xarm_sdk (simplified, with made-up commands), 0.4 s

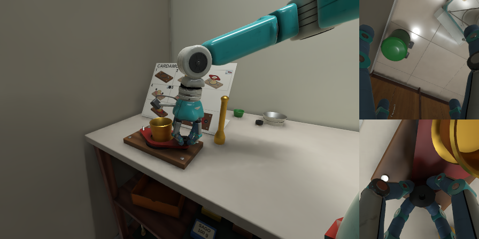R 403 -295 53, 7 3 -100, 13 -99 -2, 23, tips 0 -17 122, 22 0 124, 0 20 123, -15 0 121. L 352 319 320, 0 0 -100, 0 -100 0, 126, tips 0 73 123, 73 0 123, 0 -73 123, -73 0 123. Base. Head -40 23. Camera 147 -59 263, 71 -59 -39, -64 -77 0
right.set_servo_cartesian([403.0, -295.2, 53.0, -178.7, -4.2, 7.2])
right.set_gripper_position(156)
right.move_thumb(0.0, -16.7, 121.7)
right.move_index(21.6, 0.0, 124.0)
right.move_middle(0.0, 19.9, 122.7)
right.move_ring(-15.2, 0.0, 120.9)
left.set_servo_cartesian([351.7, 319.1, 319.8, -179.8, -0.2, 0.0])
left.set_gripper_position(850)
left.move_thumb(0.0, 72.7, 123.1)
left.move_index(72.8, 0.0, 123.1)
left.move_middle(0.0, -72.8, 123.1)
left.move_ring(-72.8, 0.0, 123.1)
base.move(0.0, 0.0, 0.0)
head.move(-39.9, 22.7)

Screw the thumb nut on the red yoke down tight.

right.set_servo_cartesian([406.5, -296.5, 56.3, -178.7, -4.3, 5.1])
right.set_gripper_position(202)
right.move_thumb(0.0, -21.1, 122.2)
right.move_index(24.0, 0.0, 124.3)
right.move_middle(0.0, 23.9, 123.3)
right.move_ring(-17.6, 0.0, 121.4)
left.set_servo_cartesian([352.3, 319.2, 319.5, -179.8, -0.2, 0.0])
